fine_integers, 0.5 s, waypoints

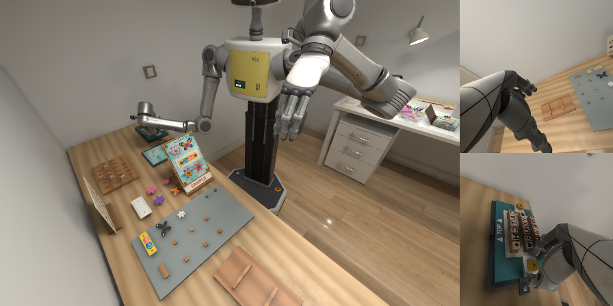R 372 -543 52, 0 0 -100, -79 -61 0, 37, tips 14 24 134, 25 77 135, 7 77 135, -11 43 71. L 593 357 473, 0 0 -100, -100 0 0, 104, tips 9 10 133, 25 -112 135, 7 -113 135, -11 -113 131. Base. Camera 1015 461 712, -65 -43 -63, -53 85 -4
37238,-54299,5156,28147,-13873,-13,3669,1423,2413,13408,2542,7678,13541,709,7725,13543,-1076,4315,7067,59292,35687,47349,22196,-22188,-19,10370,877,990,13309,2491,-11246,13485,652,-11256,13531,-1134,-11320,13130,0,0,0

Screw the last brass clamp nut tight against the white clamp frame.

37125,-54344,7992,28496,-13127,-16,3684,1432,2439,13455,2545,7669,13543,737,7715,13466,-1076,4314,7110,59312,35694,47337,22204,-22194,-20,10370,877,990,13309,2491,-11246,13485,653,-11256,13531,-1134,-11320,13130,2,-10,-1
